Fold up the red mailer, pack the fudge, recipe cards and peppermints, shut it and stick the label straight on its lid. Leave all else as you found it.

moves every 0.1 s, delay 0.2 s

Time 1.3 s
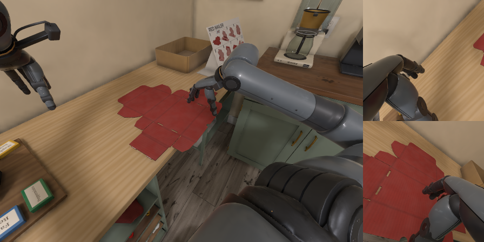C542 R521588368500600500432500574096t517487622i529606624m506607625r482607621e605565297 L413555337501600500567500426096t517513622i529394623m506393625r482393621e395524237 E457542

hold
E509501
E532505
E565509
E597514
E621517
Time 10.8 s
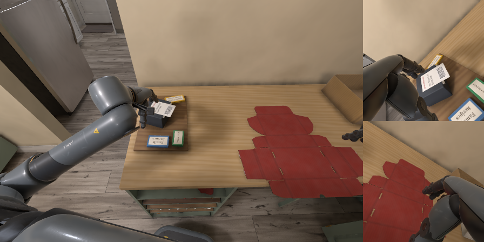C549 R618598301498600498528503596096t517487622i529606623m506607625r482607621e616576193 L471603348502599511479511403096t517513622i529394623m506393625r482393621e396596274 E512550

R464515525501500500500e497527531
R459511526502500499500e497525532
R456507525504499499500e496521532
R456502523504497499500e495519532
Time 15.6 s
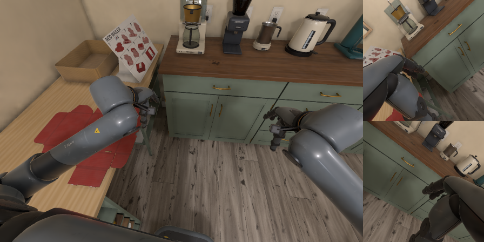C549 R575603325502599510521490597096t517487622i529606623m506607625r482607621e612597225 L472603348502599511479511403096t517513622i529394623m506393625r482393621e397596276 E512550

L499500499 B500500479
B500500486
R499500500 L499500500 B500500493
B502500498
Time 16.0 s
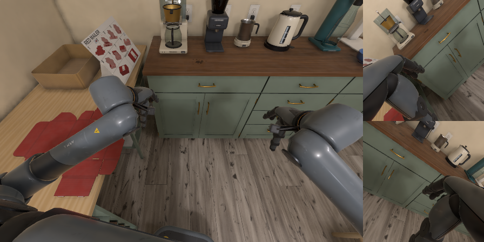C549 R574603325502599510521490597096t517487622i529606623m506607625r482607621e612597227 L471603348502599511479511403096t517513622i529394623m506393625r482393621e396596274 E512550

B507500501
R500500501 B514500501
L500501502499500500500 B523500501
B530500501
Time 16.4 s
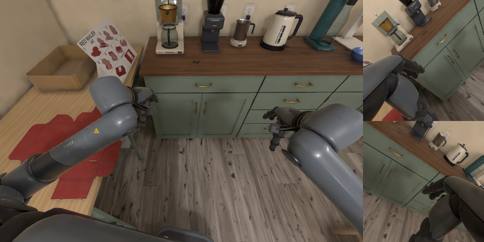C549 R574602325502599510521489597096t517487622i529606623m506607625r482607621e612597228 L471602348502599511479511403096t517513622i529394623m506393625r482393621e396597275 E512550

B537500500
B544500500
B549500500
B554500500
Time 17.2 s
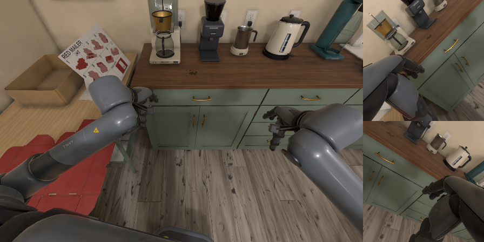C549 R574603325502599510521490597096t517487622i529606623m506607625r482607621e613597231 L471603348502599510479510403096t517513622i529394623m506393625r482393621e397596278 E512550

B570500500
B570500500
B569500501
B568500501
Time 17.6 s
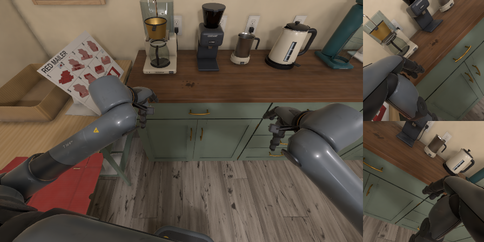C549 R574603325502599510521490597096t517487622i529606623m506607625r482607621e612597227 L471603348502599510479510403096t517513622i529394623m506393625r482393621e396596274 E512550

B566500500
B563500500
B559500500
B554500500
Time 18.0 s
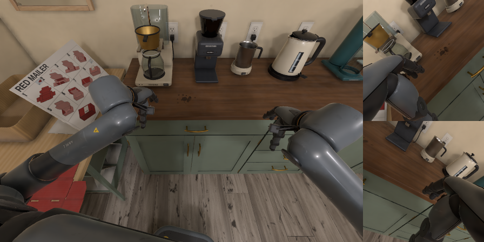C550 R574603325502599510521490597096t517487622i529606623m506607625r482607621e612597227 L471603348502599510479510403096t517513622i529394623m506393625r482393621e396596274 E512550

B549500500
B543500500
B537500500
B529500500
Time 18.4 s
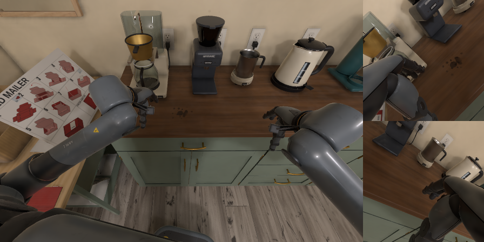C550 R574603325502600510521490597096t517487622i529606623m506607625r482607621e612597229 L471603347502599510479510403096t517513622i529394623m506393625r482393621e396596276 E512550

B522500500
B515500500
B507500501
B501500502
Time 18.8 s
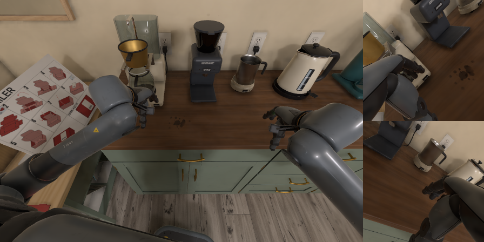C550 R574603325502600510521490597096t517487622i529606623m506607625r482607621e612597227 L471603347502599510479510403096t517513622i529394623m506393625r482393621e396596274 E512550

B499500507
B500500513
B500500520
R499500502 B500500526
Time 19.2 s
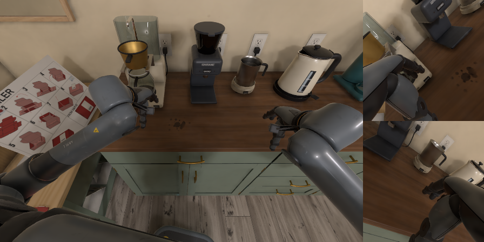C549 R574603325502599510521490597096t517487622i529606623m506607625r482607621e612597228 L471602348502599510479510403096t517513622i529394623m506393625r482393621e396596275 E512550

R499500501 B500500532
L499500499 B500500538
B500500542
B500500547
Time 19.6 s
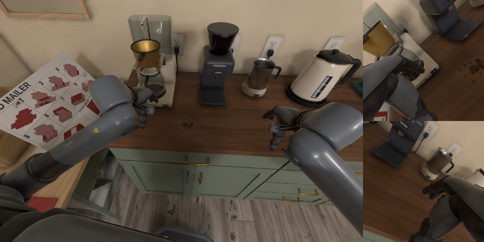C549 R574603325502599510521490597096t517487622i529606623m506607625r482607621e612597229 L471603348502599510479510403096t517513622i529394623m506393625r482393621e395596272 E512550

B500500552
R499500500 L499500500 B500500557
B500500561
R499499500 B500500565
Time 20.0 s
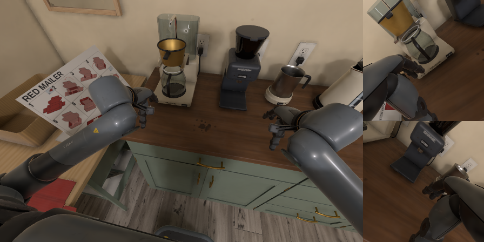C549 R574603325502599510521490597096t517487622i529606623m506607625r482607621e612597227 L471603348502599510479510403096t517513622i529394623m506393625r482393621e395596274 E512550

B500500569
B500500573
B500500576
B500500578
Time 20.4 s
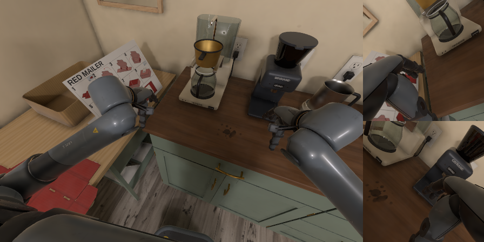C549 R574603325502599510521490597096t517487622i529606623m506607625r482607621e612597231 L471603348502599510479510403096t517513622i529394623m506393625r482393621e394596271 E512550

L499499499 B500500580
B500500582
B500500584
R499500500 L500500500 B500500584
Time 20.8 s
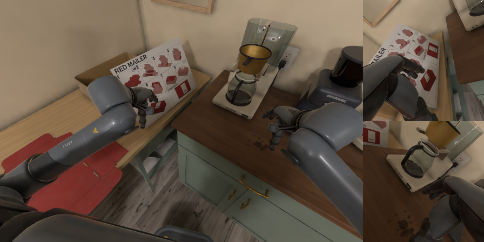C549 R574603325502599510521490597096t517487622i529606623m506607625r482607621e612597228 L471603347502599510479510403096t517513622i529394623m506393625r482393621e395596274 E512550

B500500585
B500500585
B500500584
B500500583
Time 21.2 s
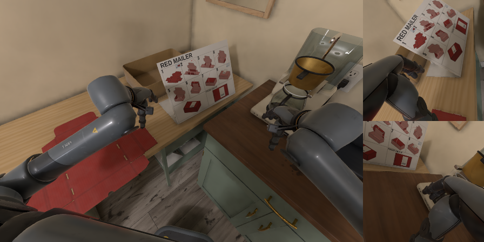C549 R574603325502599510521490597096t517487622i529606623m506607625r482607621e612597232 L471603347502599510479510403096t517513622i529394623m506393625r482393621e394596270 E512550

B500500581
B500500579
B500500577
B500500575
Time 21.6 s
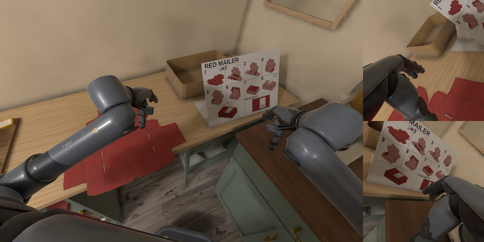C549 R574603325502599510521490597096t517487622i529606623m506607625r482607621e612597231 L471603347502599510479510403096t517513622i529394623m506393625r482393621e394596271 E512550

B500500571
B500500567
B500500563
R501500499 B500500559
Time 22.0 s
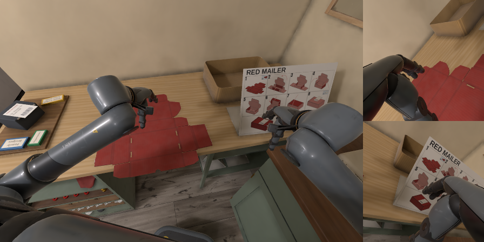C549 R574603325502599510521490597096t517487622i529606623m506607625r482607621e612597231 L471603347502599510479510403096t517513622i529394623m506393625r482393621e394596271 E512550

B500500554
L501500500 B500500550
B500500544
R501500500 B500500539
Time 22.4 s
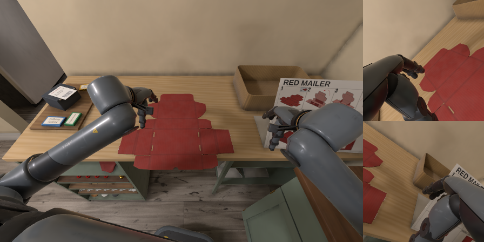C549 R574603325502599510521490597096t517487622i529606623m506607625r482607621e612597228 L471603348502599510479510403096t517513622i529394623m506393625r482393621e396596274 E512550

B500500533
B500500528
B500500521
L501500500 B500500515
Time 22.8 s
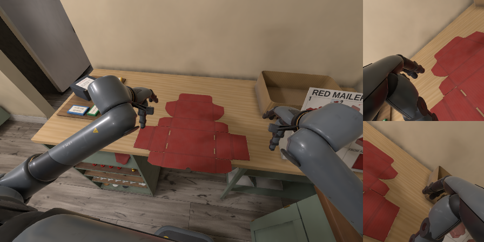C549 R574603325502599510521490597096t517487622i529606623m506607625r482607621e612597228 L471603348502599510479510403096t517513622i529394623m506393625r482393621e396596274 E512550

R501500499 L502500500 B500500509
hold
hold
hold
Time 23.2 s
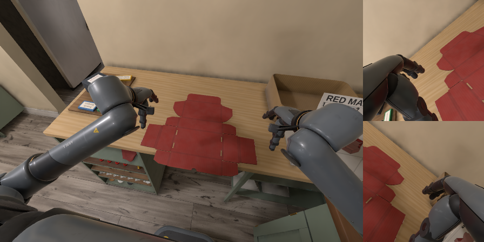C549 R574603325502599510521490597096t517487622i529606623m506607625r482607621e612597227 L471603348502599510479510403096t517513622i529394623m506393625r482393621e396596274 E512550

R499513508497500501500 L499513507497500501500 B500500500
R499526515495500501500 L498526514495500501500
R499531519494500501500 L498531518494500501500
R499531519494499501500 L499531518494499501500
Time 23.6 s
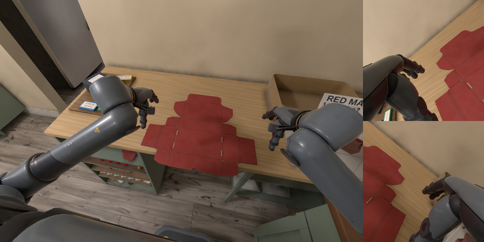C549 R574608328501600506521494598096t517487622i529606623m506607625r482607621e611598230 L471608351501600506479506402096t517513622i529394623m506393625r482393621e397597275 E512550

R499529518495499502500 L499530516495499501500
R499529517495500502500 L498529515495500501500
R499530517495500501500 L498529516494500501500
R499528517495500501500 L498528516495499501500
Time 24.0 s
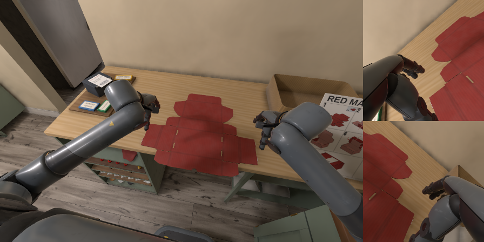C549 R574620335499600498520502598096t517487622i529606623m506607625r482607621e608600236 L471620357500600498479498402096t517513622i529394623m506393625r482393621e400599278 E512550

R500517511497500501500 L499518510497499501500
R500505503
hold
hold
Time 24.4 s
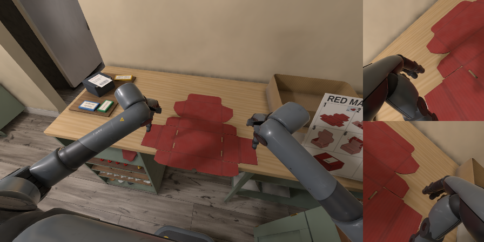C550 R573630340498600491520509598096t517487622i529606623m506607625r482607621e606601240 L470630362498600491480491402096t517513622i529394623m506393625r482393621e402600280 E512550

hold
hold
hold
R500500500 L500500500
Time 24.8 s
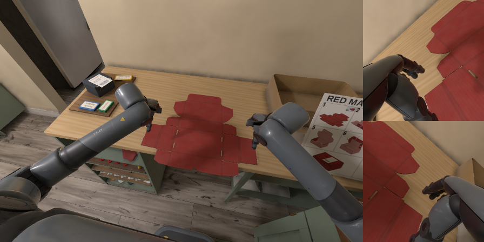C549 R573630341498600492520508598096t517487622i529606623m506607625r482607621e606601240 L470630362498600491480491402096t517513622i529394623m506393625r482393621e402600280 E512550

hold
hold
B500500502
B500500506
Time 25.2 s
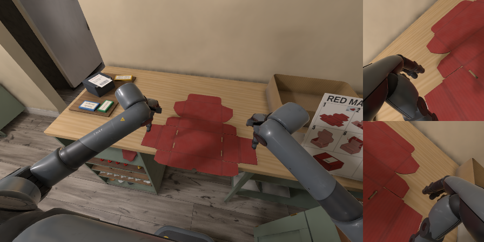C549 R573630341498600492520508598096t517487622i529606623m506607625r482607621e606601240 L470630362498600491480491402096t517513622i529394623m506393625r482393621e402600280 E512550

B500500513
B500500520
L498500500 B500500527
R499500501 B500500533
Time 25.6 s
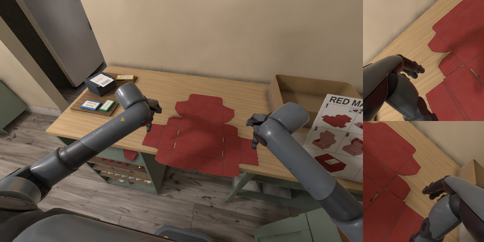C549 R573630341498600492520508598096t517487622i529606623m506607625r482607621e606601240 L470630362498600491480491402096t517513622i529394623m506393625r482393621e402600280 E512550

B500500539
B500500544
B500500549
R499499500 B500500555
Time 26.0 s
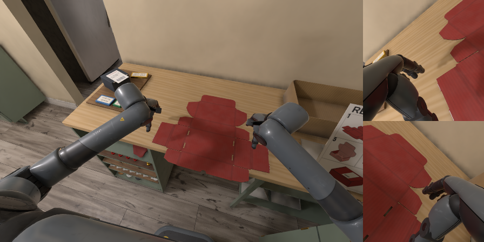C549 R573630341498600492520508598096t517487622i529606623m506607625r482607621e606601242 L470630362498600491480491402096t517513622i529394623m506393625r482393621e401600278 E512550

L499500500 B500500560
B500500564
B500500568
R500500500500499500500 B500500572
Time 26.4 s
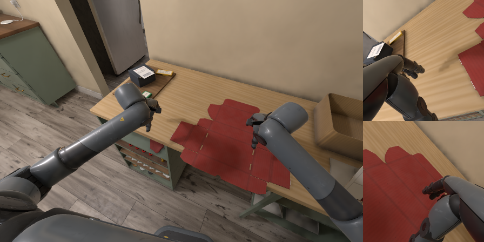C549 R573630341498600492520508598096t517487622i529606623m506607625r482607621e606601240 L470630362498600491480491402096t517513622i529394623m506393625r482393621e402600280 E512550

B500500575
B500500578
R499500500 L499500499 B500500581
B500500582
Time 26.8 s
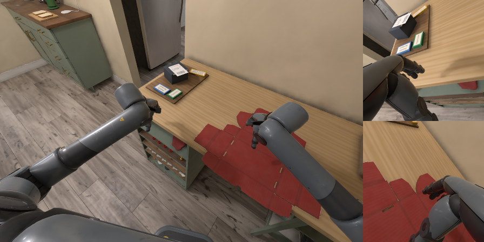C549 R573630341498600492519509598096t517487622i529606623m506607625r482607621e606601240 L469630362498600491480491402096t517513622i529394623m506393625r482393621e402600280 E512550

B500500583
L500499500 B500500584
B500500585
B500500584
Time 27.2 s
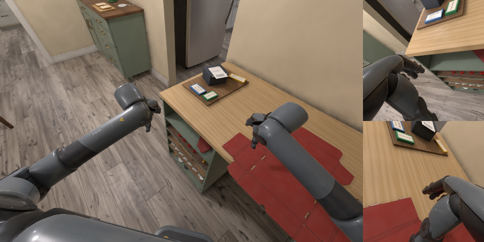C549 R573630341498600492519509598096t517487622i529606623m506607625r482607621e606601241 L469630362498600491480491402096t517513622i529394623m506393625r482393621e402600280 E512550

B500500583
B500500581
B500500579
B500500577
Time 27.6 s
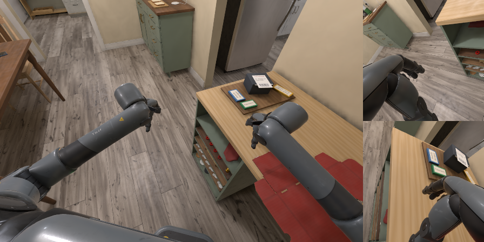C549 R573630341498600492519509598096t517487622i529606623m506607625r482607621e605601244 L469630362498600491480491402096t517513622i529394623m506393625r482393621e400599277 E512550

B500500574
B500500570
B500500565
R501499499 B500500561
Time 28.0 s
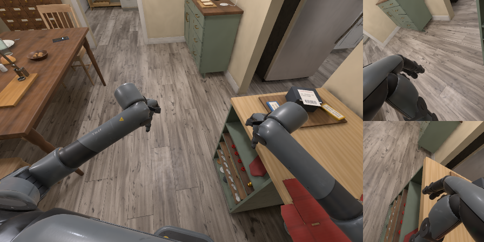C549 R573630341498600492519509598096t517487622i529606623m506607625r482607621e606601243 L469630362498600491480491402096t517513622i529394623m506393625r482393621e400600277 E512550

L501500500 B500500557
B500500552
B500500546
B500500540
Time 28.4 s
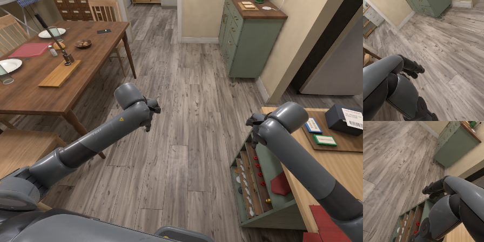C549 R573630341498600492519509598096t517487622i529606623m506607625r482607621e606601241 L469630362498600491480491402096t517513622i529394623m506393625r482393621e402600280 E512550

L501499500 B500500535
R501500499 B500500529
B500500522
B500500515
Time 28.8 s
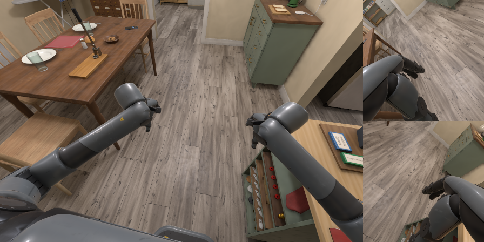C549 R573630341498600492519509598096t517487622i529606623m506607625r482607621e606601241 L470630362498600491480491402096t517513622i529394623m506393625r482393621e402600279 E512550

R501500500500501500500 L502500500 B500500509
B502500503
B511500500
B525500499
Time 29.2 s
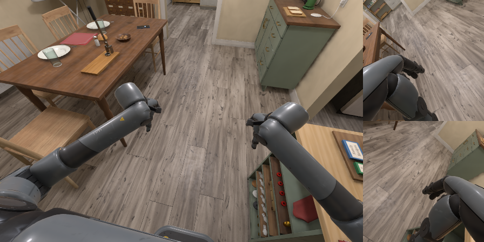C549 R573630341498600492520508598096t517487622i529606623m506607625r482607621e606601241 L470630362498600492480491402096t517513622i529394623m506393625r482393621e403600280 E512550

L500502503 B539500499
B549500500
R501503503 B555500500
B555500500
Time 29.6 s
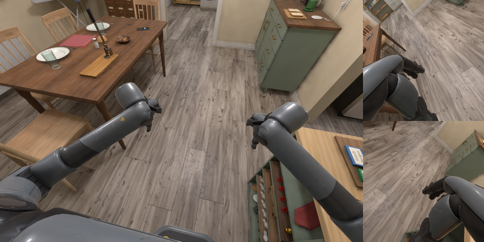C549 R573629341498600492520508598096t517487622i529606623m506607625r482607621e607601244 L470629362498600492480492402096t517513622i529394623m506393625r482393621e403600284 E512550

B548500500
B538500500
B525500500
hold
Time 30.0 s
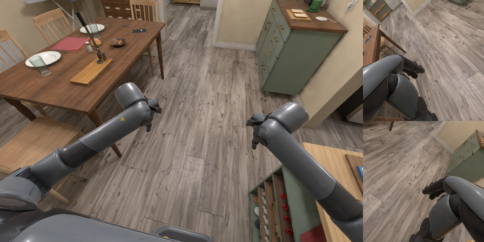C550 R573630340498600491520509598096t517487622i529606623m506607625r482607621e606601241 L470630362498600491480491402096t517513622i529394623m506393625r482393621e402600281 E512550

B501500496
B499500490
B499500482
B500500476
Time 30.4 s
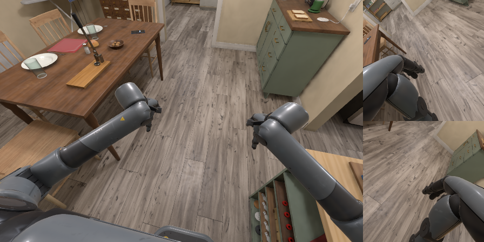C549 R574630341498600492520509598096t517487622i529606623m506607625r482607621e607601240 L470630362498600491480491402096t517513622i529394623m506393625r482393621e403600281 E512550

R502501501 L502501501 B500500470
L501500500500501500500 B500500464
B500500458
L500499499 B500500453
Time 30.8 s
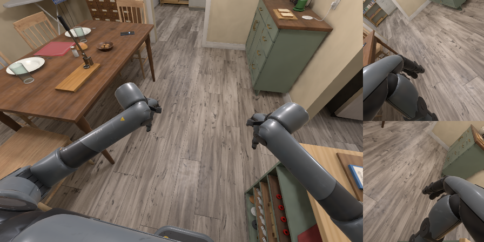C550 R574630341498600492520509598096t517487622i529606623m506607625r482607621e606601240 L470630362498600491480491402096t517513622i529394623m506393625r482393621e402600280 E512550

L501500500 B500500449
B500500443
L501500500 B500500439
R501500499 B500500434
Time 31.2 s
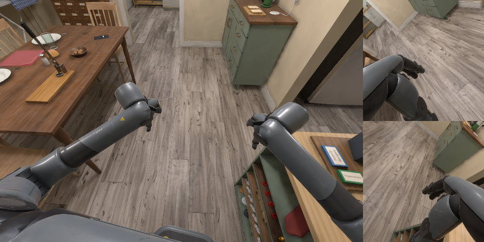C550 R574630341498600492520509598096t517487622i529606623m506607625r482607621e606601240 L470630362498600491479491403096t517513622i529394623m506393625r482393621e402600280 E512550

B500500430
B500500426
B500500424
B500500421
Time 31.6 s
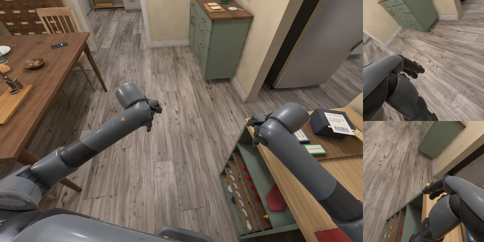C549 R574630341498600492520509598096t517487622i529606623m506607625r482607621e607601237 L470630362498600491479491403096t517513622i529394623m506393625r482393621e404600283 E512550

R500499499 B500500419
B500500417
B500500416
B500500415
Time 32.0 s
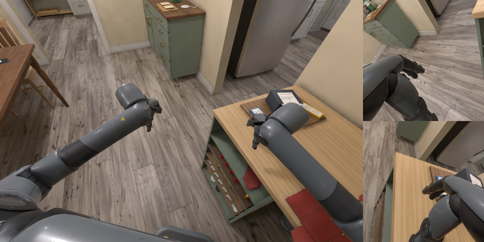C549 R574630340498600492520509598096t517487622i529606623m506607625r482607621e606601240 L470630362498600491479491403096t517513622i529394623m506393625r482393621e402600280 E512550

B500500415
B500500417
B500500418
B500500419
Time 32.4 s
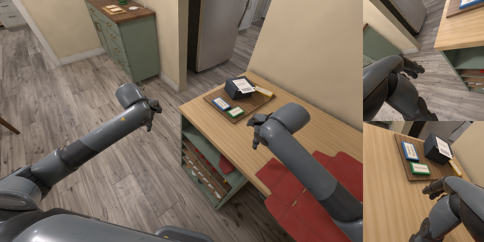C549 R574630340498600492520509598096t517487622i529606623m506607625r482607621e607601236 L470630362498600491479491403096t517513622i529394623m506393625r482393621e404600283 E512550

B500500421
B500500424
B500500427
B500500431
